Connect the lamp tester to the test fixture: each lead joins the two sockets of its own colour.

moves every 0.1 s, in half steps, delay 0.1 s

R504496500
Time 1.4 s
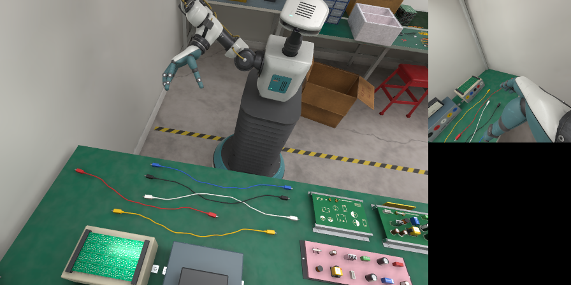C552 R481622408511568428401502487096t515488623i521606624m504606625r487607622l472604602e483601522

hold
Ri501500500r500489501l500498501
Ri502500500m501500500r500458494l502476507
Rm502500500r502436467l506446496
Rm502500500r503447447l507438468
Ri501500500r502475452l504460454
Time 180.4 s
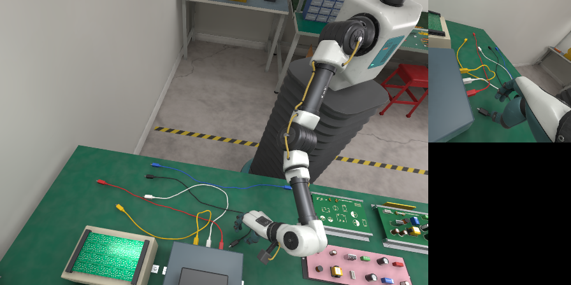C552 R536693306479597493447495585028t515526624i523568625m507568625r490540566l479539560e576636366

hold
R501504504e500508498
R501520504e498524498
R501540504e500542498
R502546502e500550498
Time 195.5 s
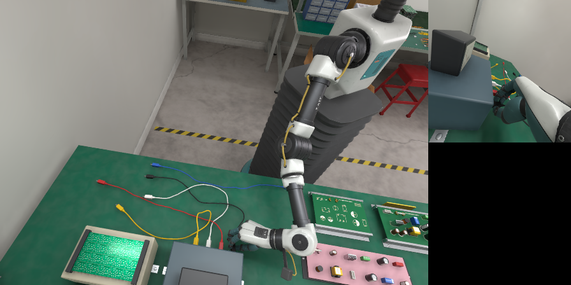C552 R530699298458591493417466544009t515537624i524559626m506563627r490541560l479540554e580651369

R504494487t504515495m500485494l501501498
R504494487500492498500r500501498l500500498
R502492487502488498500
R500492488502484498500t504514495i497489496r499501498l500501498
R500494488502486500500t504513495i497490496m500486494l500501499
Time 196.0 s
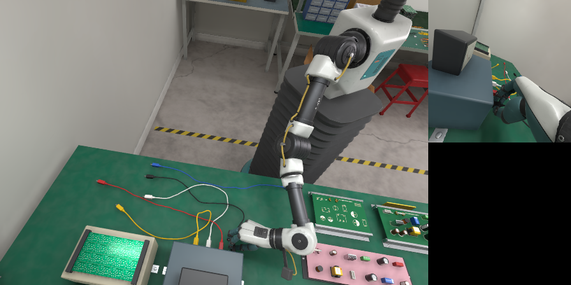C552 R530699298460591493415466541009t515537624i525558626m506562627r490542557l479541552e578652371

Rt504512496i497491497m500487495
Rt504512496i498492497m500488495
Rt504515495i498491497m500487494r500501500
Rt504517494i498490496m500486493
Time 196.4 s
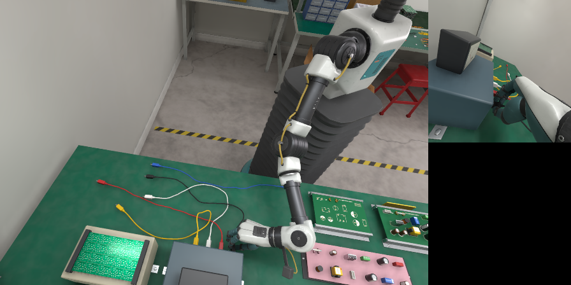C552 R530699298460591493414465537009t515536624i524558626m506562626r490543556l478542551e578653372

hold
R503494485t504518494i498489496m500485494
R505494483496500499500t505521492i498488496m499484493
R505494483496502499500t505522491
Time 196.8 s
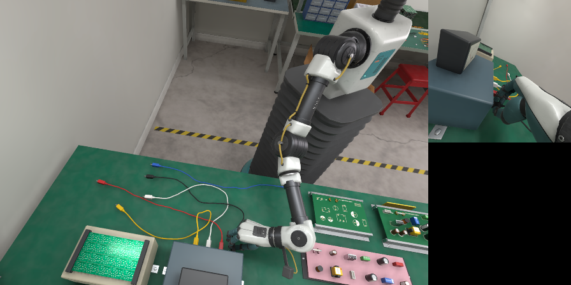C552 R530699298460591493414465537009t515536624i524558626m506562626r490543556l478542551e578652371

R505496481494502501500t503522491i497488495m500485494
R505496483t503520492m501486494
Rt503518493
Rt504518493i498489496
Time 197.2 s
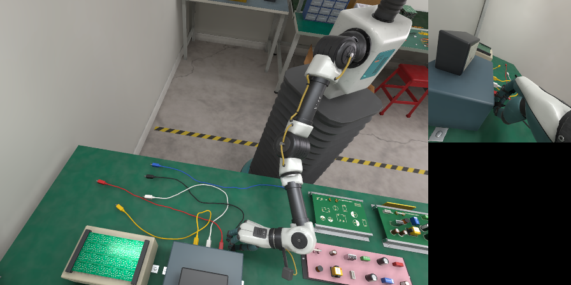C552 R530699298459591493415465539008t513537624i523558626m505563627r490543556l478542551e579652370

Rt504520492i498487495m500484493
Rt505522491m500483493
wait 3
R503494485496498489500
R501494486494498479500
R500494486493500473500
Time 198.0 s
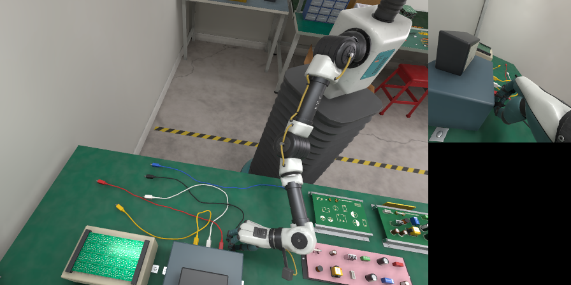C552 R529699298463593493414468540008t512538623i524558626m504563627r490543556l478542551e577651371

R499494486493500471500
R500492486492500469500
R501492486493498473500
R503492485493498483500
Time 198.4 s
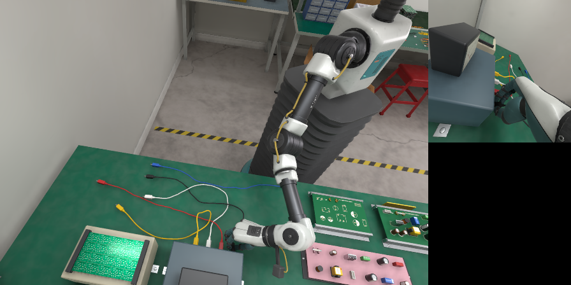C552 R529699298480598490410486542008t512538623i524558626m504563627r490543556l478542551e569649372

hold
R507494484495498497500
hold
hold
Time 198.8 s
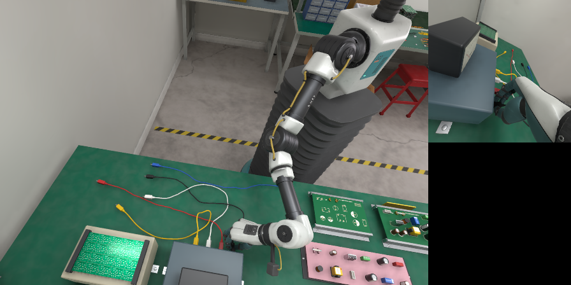C552 R529699298485598489410491543008t512538623i524558626m504564627r490543556l478542551e568649372

hold
R507494484496502503500
R511494484495506507500
R513496483496510511500
R513496483496510511500
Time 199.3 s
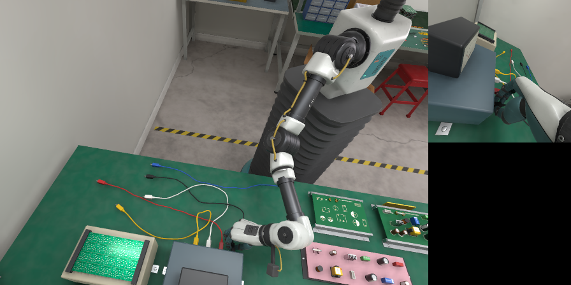C552 R529699298482598489412489546008t512538623i524559626m504564627r490543556l478542551e571649371

R515494483496510511500
R513494483496510511500
Rt505520492
hold
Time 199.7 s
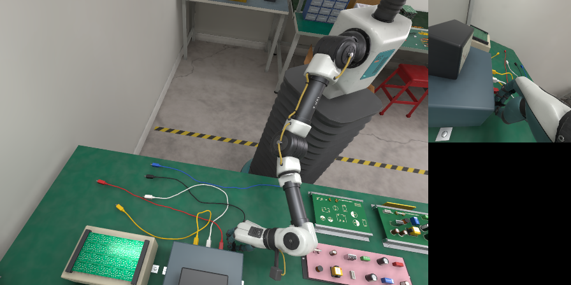C552 R530699297474596491417482553008t514538623i524559626m504563627r490543556l478542551e577648367

hold
R505494495498492500500t503519493m501484494
R502494502498486500500
R501494506500482500500
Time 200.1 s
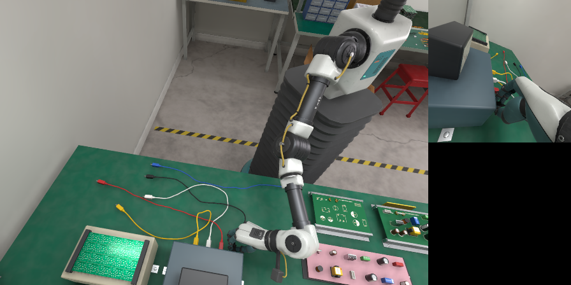C552 R530699297473596491416482551008t514538624i524559626m505563627r490543556l478542551e575649369

R502494510502484498500t502518493i498487495m501486494
R501494508502488500500t500516494i498489496m501488495
Rt499512496i498491497m501492497
Rt498512496
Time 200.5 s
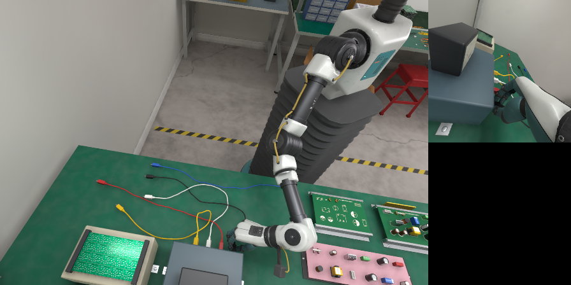C552 R530699298475596490412482543008t516537624i525559626m506561626r490543556l478542551e572651373

R503494504t497507497i498493498m500494498
Rt497508497
Rt499504499i499497499m500497499
Rt502501500i500501500m500501500
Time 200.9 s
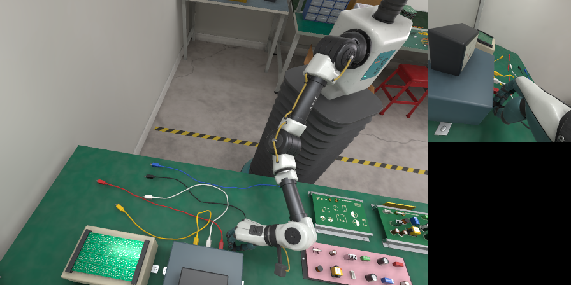C552 R530699298475596489412482543010t515535624i524560626m506561626r490543556l478542551e572651373

Rt502498500i500503500m500503500
Rt501496500i500504500m500505500
Rt500490500i500510499m500510499r500499502l500499501
Ri500508499m500507499r500500504l500500503
Ri500505499m500503499r500499505l500499503
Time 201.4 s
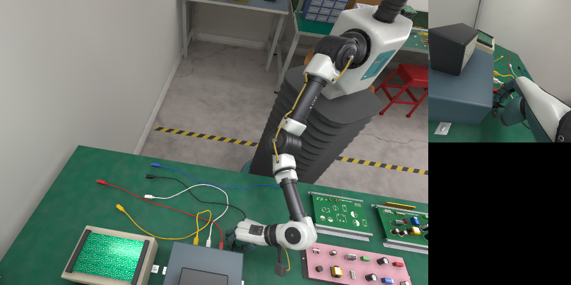C552 R530699298475596489412482543026t515527624i524568625m506569626r490542558l478541552e572651373

Rt500498500r500499503l501498506
Rr500497504
Rm500499500r500498504l500500503
R503488506500498500500l500500502
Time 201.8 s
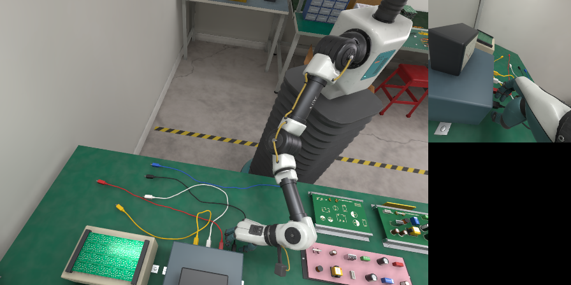C552 R530699298475596489412482543029t515525624i524569625m506569625r490540563l479539558e572651373

R508476509500494498500r500500502
R513466518500486498500r500500502
R520462533500476498500
R532468551502468498500l501500501
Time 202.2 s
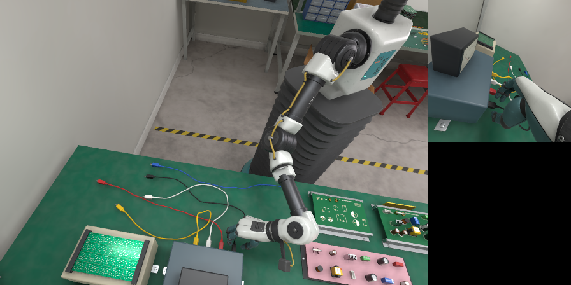C552 R533694301477596487408483535028t515525624i524569625m506568625r490540566l478539559e565652380

R540478564502464498500
R545488571502462498500
R548494573501458496500
R549494570501458496500
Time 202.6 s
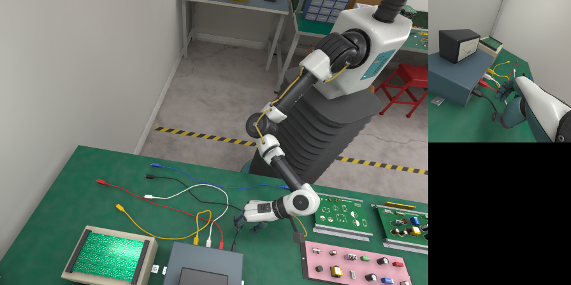C552 R541691313482597482402484510028t515525624i524569625m506568625r490540566l479539560e551650397

R549494570501458496500
R547492571502460498500
R547494571504460497500
R549494570503460495500
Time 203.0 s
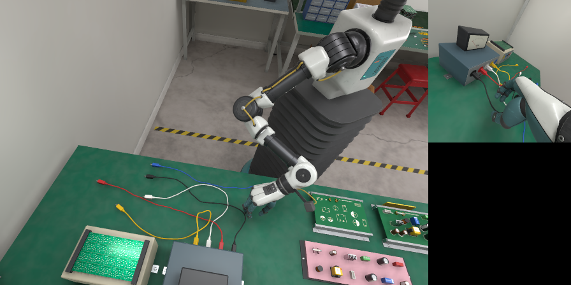C552 R551690327489597479403485483028t515525624i524569625m506568625r490540566l479539560e540642410

R549494570503458495500
R548494567501458496500
R548498563501460496500
R549502556501460496500
